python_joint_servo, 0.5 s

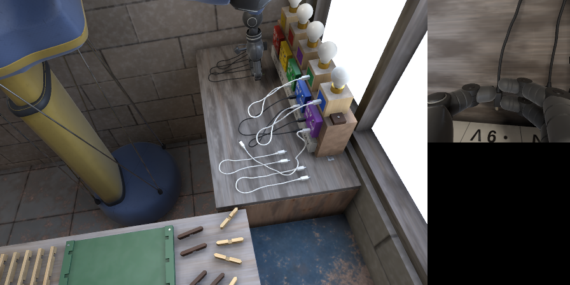R joints 77 27 -113 88 -67 -15 81, 749 -177 820, 3 -13 -99, 33 94 -11, 4, tips 0 -15 158, 15 9 159, -15 13 159. Torso joints 906. Camera 296 -1047 1683, 14 57 -81, 93 -36 -10
arm.servo_j([1.352, 0.479, -1.966, 1.534, -1.167, -0.270, 1.406])
arm.gripper.move(0.004)
arm.move_thumb(0.000, -0.015, 0.158)
arm.move_index(0.015, 0.009, 0.159)
arm.move_middle(-0.015, 0.013, 0.159)
torso.move(0.906)

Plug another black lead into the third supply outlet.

arm.servo_j([1.446, 0.230, -2.289, 1.345, -1.409, -0.139, 1.445])
arm.gripper.move(0.000)
arm.move_thumb(0.000, 0.001, 0.148)
arm.move_index(0.015, -0.006, 0.151)
arm.move_middle(-0.015, -0.002, 0.151)
